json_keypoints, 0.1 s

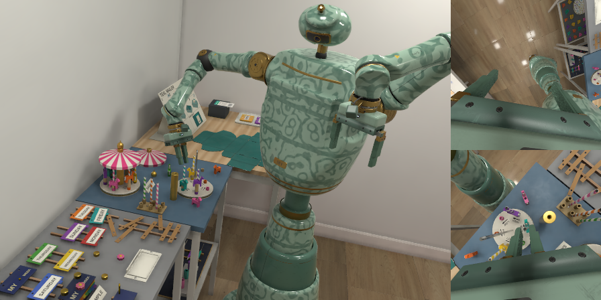R 289 -375 150, -1 43 -90, 100 3 0, 15. L 300 350 502, 0 0 -100, 0 -100 0, 110. Base. Camera 1250 880 948, -62 -66 -42, -76 65 11
{"right": {"points": [289.8, -426.7, 257.9, 270.9, -375.4, 149.6, 306.1, -374.5, 149.6]}, "left": {"points": [299.5, 350.3, 622.3, 299.6, 285.4, 502.2, 299.5, 415.4, 502.3]}, "base": [0.0, 0.0, 0.000]}

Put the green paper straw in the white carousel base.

{"right": {"points": [315.0, -421.0, 267.3, 295.1, -376.7, 156.2, 330.3, -374.9, 156.2]}, "left": {"points": [299.8, 350.2, 622.3, 299.8, 285.3, 502.3, 299.7, 415.3, 502.4]}, "base": [0.1, 0.1, 0.000]}
